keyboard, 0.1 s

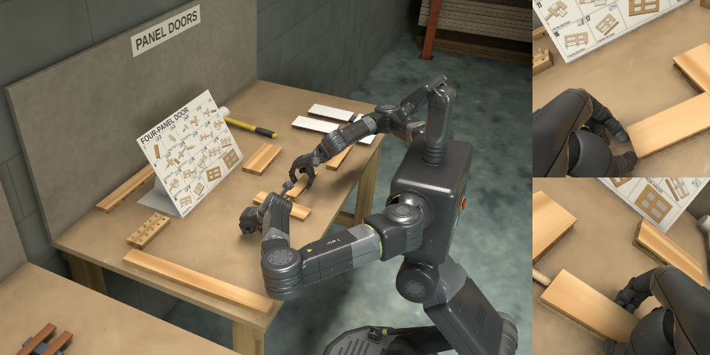R 141 1084 1538, 0 100 0, -86 0 51, 32, tips 14 22 124, 23 69 125, 6 69 125, -10 43 56, -22 42 51. L -13 1084 1281, 15 95 26, 86 0 -51, 4, tips 15 -33 124, 16 -60 125, 6 -44 73, -10 -40 64, -22 -39 58. Base. Camera 1100, 1 57 82, 100 -1 0

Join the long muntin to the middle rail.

R> a2 s2 x15
